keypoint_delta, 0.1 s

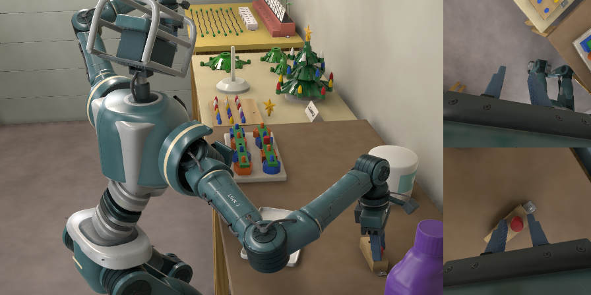R 354 816 1092, 16 98 -7, -41 0 -91, 36. L -188 579 1955, -1 100 0, 59 0 -81, 40. Base. Camera 862, -1 45 89, 100 1 0

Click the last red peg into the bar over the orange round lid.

R500500501500501498500501498 L500500500500500500500500500
